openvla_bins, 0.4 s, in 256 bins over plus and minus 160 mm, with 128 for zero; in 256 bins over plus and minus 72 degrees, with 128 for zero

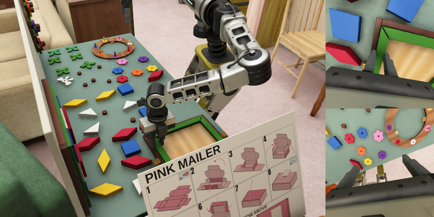R -175 -440 1245, 0 76 65, -26 -63 73, 110. L -18 121 922, 0 76 65, 89 -29 34, 21. Base. Camera 731, 0 -76 -65

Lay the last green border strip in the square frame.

128 128 128 128 128 128 255 128 132 131 128 127 127 71 128 128 128
